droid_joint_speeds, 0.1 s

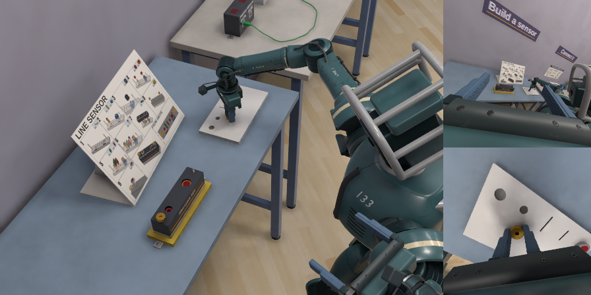R joints 77 84 -94 72 -86 74 -30, 376 -619 29, -1 0 -100, 29 -96 0, 26. L joints 50 63 40 128 -56 85 31, 238 267 531, 59 -80 -7, -78 -59 20, 110. Torso joints 436. Base. Camera 441 828 1388, -1 -69 -72, -100 8 -6

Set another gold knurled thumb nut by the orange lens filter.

[0.09, 0.03, 0.08, 0.08, -0.06, 0.15, -0.16, 1.00, 0.00, 0.00, 0.01, 0.00, 0.00, 0.01, 0.00, 0.00, 0.000, 0.000, 0.000, 0.00]
